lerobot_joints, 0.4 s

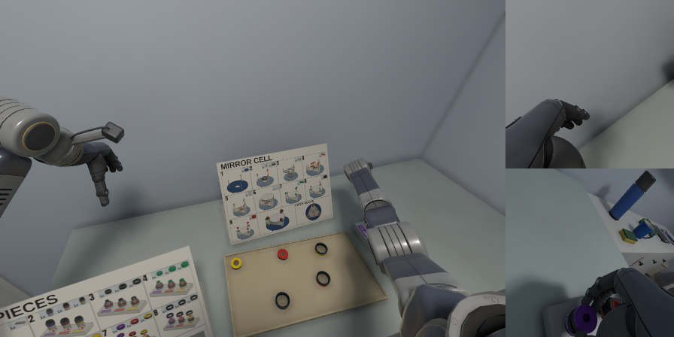R joints 34 62 -32 20 -6 -94 113, 495 -567 62, -1 -1 -100, -70 -71 1, 30, tips 14 24 124, 24 69 125, 6 68 125, -10 43 56, -22 41 51. L joints 39 77 -52 92 51 -98 34, 568 211 364, 0 0 -100, -100 0 0, 96, tips 15 12 123, 21 -106 124, 4 -106 125, -13 -107 122, -28 -104 102. Torso joints 683. Base. Camera 117 -20 716, 75 -19 -63, -24 -97 0
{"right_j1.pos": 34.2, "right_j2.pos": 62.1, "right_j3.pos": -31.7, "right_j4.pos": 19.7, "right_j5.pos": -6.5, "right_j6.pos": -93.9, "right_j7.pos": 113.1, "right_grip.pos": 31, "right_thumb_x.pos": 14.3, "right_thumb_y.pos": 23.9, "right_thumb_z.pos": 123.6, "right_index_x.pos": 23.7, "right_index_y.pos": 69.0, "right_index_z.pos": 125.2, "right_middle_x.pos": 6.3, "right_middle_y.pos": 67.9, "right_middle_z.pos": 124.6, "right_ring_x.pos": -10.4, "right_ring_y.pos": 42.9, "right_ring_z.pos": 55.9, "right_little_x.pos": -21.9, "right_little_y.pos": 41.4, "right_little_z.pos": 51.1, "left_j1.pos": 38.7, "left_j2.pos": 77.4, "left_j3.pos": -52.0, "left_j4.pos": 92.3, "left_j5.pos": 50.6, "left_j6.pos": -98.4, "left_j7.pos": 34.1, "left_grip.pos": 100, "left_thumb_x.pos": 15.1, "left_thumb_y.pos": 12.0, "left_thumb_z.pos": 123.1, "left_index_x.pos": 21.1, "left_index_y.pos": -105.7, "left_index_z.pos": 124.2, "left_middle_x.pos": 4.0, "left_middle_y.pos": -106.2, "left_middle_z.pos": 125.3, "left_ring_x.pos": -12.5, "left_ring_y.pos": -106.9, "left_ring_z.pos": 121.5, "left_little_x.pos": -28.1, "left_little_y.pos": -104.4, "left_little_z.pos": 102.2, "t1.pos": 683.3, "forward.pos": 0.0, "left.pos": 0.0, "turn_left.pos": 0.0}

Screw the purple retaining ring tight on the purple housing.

{"right_j1.pos": 33.6, "right_j2.pos": 62.8, "right_j3.pos": -31.5, "right_j4.pos": 18.2, "right_j5.pos": -6.3, "right_j6.pos": -93.2, "right_j7.pos": 113.7, "right_grip.pos": 16, "right_thumb_x.pos": 15.7, "right_thumb_y.pos": 27.5, "right_thumb_z.pos": 123.1, "right_index_x.pos": 23.2, "right_index_y.pos": 68.3, "right_index_z.pos": 124.7, "right_middle_x.pos": 6.3, "right_middle_y.pos": 66.9, "right_middle_z.pos": 124.1, "right_ring_x.pos": -10.2, "right_ring_y.pos": 42.4, "right_ring_z.pos": 56.0, "right_little_x.pos": -21.1, "right_little_y.pos": 40.6, "right_little_z.pos": 51.8, "left_j1.pos": 38.6, "left_j2.pos": 77.4, "left_j3.pos": -52.0, "left_j4.pos": 92.1, "left_j5.pos": 50.6, "left_j6.pos": -98.3, "left_j7.pos": 34.1, "left_grip.pos": 100, "left_thumb_x.pos": 15.1, "left_thumb_y.pos": 12.0, "left_thumb_z.pos": 123.1, "left_index_x.pos": 21.1, "left_index_y.pos": -105.7, "left_index_z.pos": 124.2, "left_middle_x.pos": 4.0, "left_middle_y.pos": -106.2, "left_middle_z.pos": 125.3, "left_ring_x.pos": -12.5, "left_ring_y.pos": -106.9, "left_ring_z.pos": 121.5, "left_little_x.pos": -28.1, "left_little_y.pos": -104.4, "left_little_z.pos": 102.2, "t1.pos": 683.3, "forward.pos": 0.0, "left.pos": 0.0, "turn_left.pos": 0.0}
